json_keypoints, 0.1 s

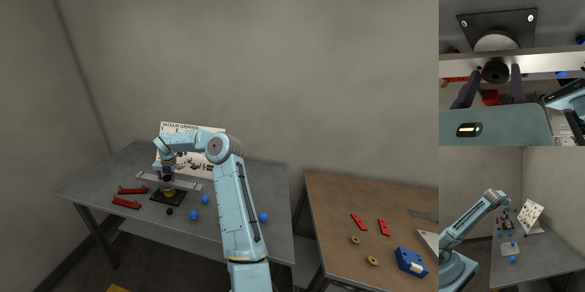R 661 -86 115, -1 0 -100, -72 -70 1, 56. Base. Camera 11 129 664, 68 -54 -50, -62 -79 0
{"arm": {"points": [662.7, -85.6, 235.0, 688.5, -59.6, 114.6, 634.0, -112.3, 115.4]}, "base": [0.0, 0.0, 0.000]}

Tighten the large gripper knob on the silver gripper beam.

{"arm": {"points": [667.4, -84.3, 234.0, 678.0, -70.1, 114.0, 655.3, -97.7, 114.0]}, "base": [0.1, 0.0, 0.000]}
